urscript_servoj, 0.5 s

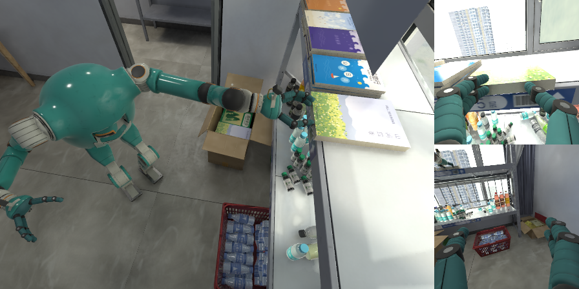R joints -12 15 56 138 120 -51 31, 331 -387 768, 91 41 -7, 40 -91 -8, 126, tips 0 -75 146, 12 74 147, -12 74 147. L joints 113 55 -26 71 -4 -75 129, 811 417 1103, 81 59 -5, 58 -80 -15, 60, tips 0 39 146, 12 -38 147, -12 -38 146. Torso joints 230. Base. Camera 928 -114 1592, -38 41 -83, 71 70 2
servoj([-0.2094, 0.2609, 0.9704, 2.4048, 2.0952, -0.8969, 0.5468]) # right
rq_move(0) # right
set_thumb([0.000, -0.075, 0.146]) # right
set_index([0.012, 0.074, 0.147]) # right
set_middle([-0.012, 0.074, 0.147]) # right
servoj([1.9643, 0.9684, -0.4471, 1.2355, -0.0779, -1.3035, 2.2459]) # left
rq_move(133) # left
set_thumb([0.000, 0.039, 0.146]) # left
set_index([0.012, -0.038, 0.147]) # left
set_middle([-0.012, -0.038, 0.146]) # left
set_torso([0.230])
set_base([0.000, 0.000, 0.0000])

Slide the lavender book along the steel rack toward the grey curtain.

servoj([2.0071, 0.9449, -0.4514, 1.0840, -0.0902, -1.1891, 2.2368]) # left
rq_move(135) # left
set_thumb([0.000, 0.038, 0.145]) # left
set_middle([-0.012, -0.038, 0.147]) # left
